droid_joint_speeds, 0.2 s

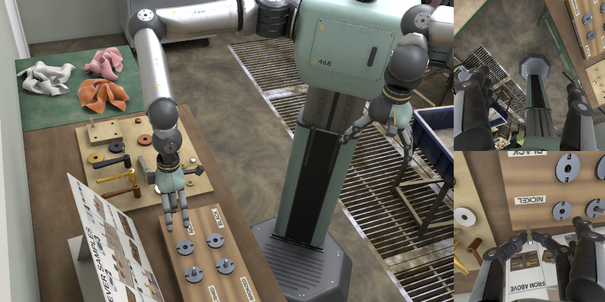R joints 87 63 -105 101 -68 -5 89, 502 -368 129, 6 5 -100, 79 61 8, 2, tips 0 -11 145, 23 78 145, 0 9 146, -23 79 145. L joints 129 33 -96 125 -84 35 -88, 394 116 428, 0 0 -100, 0 -100 0, 126, tips 0 76 145, 23 -74 147, 0 -74 147, -23 -74 147. Torso joints 878. Base. Camera 1307 -10 1160, -71 -18 -68, -31 95 6

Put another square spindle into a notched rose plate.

[-0.04, -0.67, 0.03, -0.48, 0.00, 0.07, 0.21, 1.00, 0.000, 0.000, 0.000, 0.000, 0.000, 0.000, 0.000, 0.000, 0.000, 0.000, 0.000, 0.000, 0.00, 0.00, 0.00, 0.01, 0.00, 0.00, 0.01, 0.00, 0.000, 0.000, 0.000, 0.000, 0.000, 0.000, 0.000, 0.000, 0.000, 0.000, 0.000, 0.000, 0.001, 0.000, 0.000, 0.00]
